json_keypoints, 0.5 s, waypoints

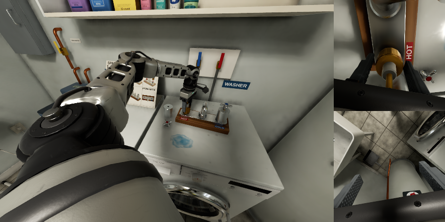R 358 -310 420, 0 0 -100, 0 100 0, 110. L 501 443 84, 0 0 -100, -95 -31 0, 58. Base. Head 55 38. Camera 90 71 476, 46 64 -61, 82 -58 0
{"right": {"points": [358.2, -309.7, 540.1, 358.3, -374.7, 420.1, 358.3, -244.7, 420.1]}, "left": {"points": [501.2, 443.0, 204.4, 464.0, 430.8, 84.5, 538.1, 455.1, 84.4]}, "base": [0.0, 0.0, 0.000], "head": [0.953, 0.659]}

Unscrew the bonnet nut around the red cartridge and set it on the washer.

{"right": {"points": [358.4, -309.8, 539.9, 358.4, -374.8, 419.9, 358.4, -244.8, 419.9]}, "left": {"points": [500.9, 443.2, 204.0, 471.5, 469.1, 84.0, 530.2, 417.7, 83.9]}}
